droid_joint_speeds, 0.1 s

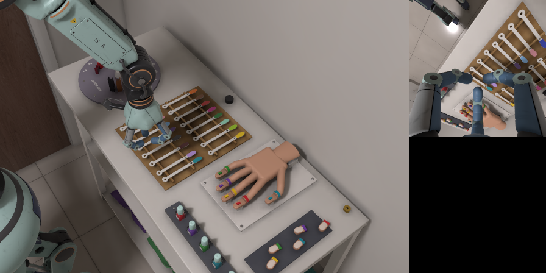R joints 12 18 123 3 31 -26, 377 -80 924, 0 0 -100, 98 21 0, 21, tips 0 -19 132, 16 10 133, -16 9 133. Torso joints 281. Base. Camera 78 -766 1829, 37 52 -77, 82 -57 0

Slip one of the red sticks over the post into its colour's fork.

[-0.02, 0.52, 0.02, 0.07, -0.55, -0.05, 0.85, 0.000, 0.000, 0.000, 0.000, 0.000, 0.000, 0.000, 0.000, 0.000, 0.000, 0.000, 0.000, 0.00]
